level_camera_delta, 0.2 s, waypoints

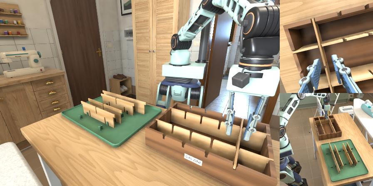R 278 254 340, 0 100 -1, -81 1 59, 30. Base. Camera 364, -1 36 93, 100 4 0

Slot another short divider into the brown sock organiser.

R471473526500487500500 B500500500
